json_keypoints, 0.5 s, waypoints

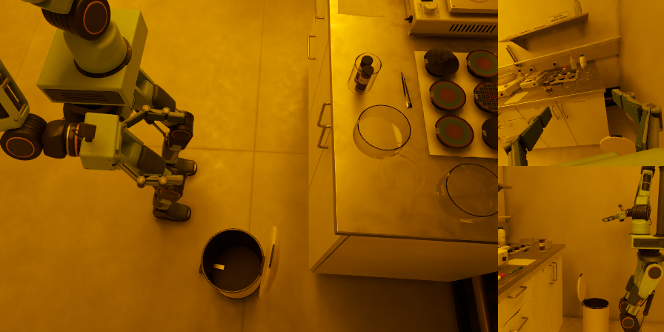R 297 -299 1121, 95 12 -29, 13 -99 2, 129. Camera 473 -618 1772, -5 40 -91, 100 7 -3
{"arm": {"points": [182.9, -313.3, 1156.2, 287.4, -225.6, 1119.8, 306.1, -373.4, 1122.3]}}

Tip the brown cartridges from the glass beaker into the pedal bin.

{"arm": {"points": [288.4, -249.8, 1139.4, 382.0, -155.6, 1091.4, 412.0, -301.5, 1094.8]}}
